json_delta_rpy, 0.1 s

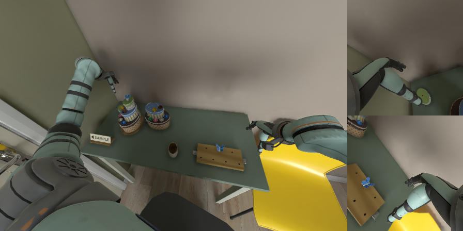R 471 -113 174, 1 0 -100, 90 43 1, 81, tips 13 -11 103, 18 88 105, 3 89 106. L 489 634 207, 11 -5 -99, -78 -62 -5, 81, tips 13 8 104, 20 -86 105, 5 -86 106. Base. Head 27 42. Camera 126 40 581, 59 34 -74, 45 -89 -5

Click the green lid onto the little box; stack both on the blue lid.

{"left": {"position": {"x": -1.4, "y": 10.5, "z": -19.9}, "rotation": {"roll": -0.1, "pitch": -0.2, "yaw": 0.3}}}
